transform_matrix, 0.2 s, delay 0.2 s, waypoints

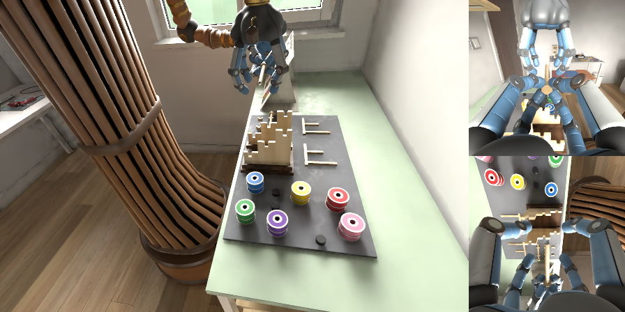R 436 -99 342, 0 0 -100, -67 74 -1, 84, tips 0 -52 179, 52 0 179, 0 52 179, -52 0 179. L 441 36 337, -5 -100 3, -70 5 71, 16, tips 0 18 178, 18 0 178, 0 -18 178, -18 0 178. Base. Camera 470 -690 602, -17 73 -66, 99 13 -11
right matrix: -0.743 -0.669 0.004 0.436 -0.669 0.743 -0.003 -0.099 -0.001 -0.005 -1.000 0.342; gripper: 0.084; thumb: 0.000 -0.052 0.179; index: 0.052 0.000 0.179; middle: 0.000 0.052 0.179; ring: -0.052 0.000 0.179
left matrix: 0.708 -0.704 -0.050 0.441 -0.017 0.054 -0.998 0.036 0.706 0.708 0.026 0.337; gripper: 0.016; thumb: 0.000 0.018 0.178; index: 0.018 0.000 0.178; middle: 0.000 -0.018 0.178; ring: -0.018 0.000 0.178
base: 0.000 0.000 0.000

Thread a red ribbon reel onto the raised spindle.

right matrix: -0.741 -0.671 0.001 0.437 -0.671 0.741 -0.005 -0.150 0.003 -0.004 -1.000 0.339; thumb: 0.000 -0.051 0.179
left matrix: 0.708 -0.704 -0.050 0.441 -0.017 0.054 -0.998 0.035 0.706 0.708 0.026 0.337; gripper: 0.001; thumb: 0.000 0.004 0.170; index: -0.004 0.000 0.165; middle: 0.001 0.004 0.165; ring: 0.004 -0.001 0.165
base: 0.000 -0.001 0.000
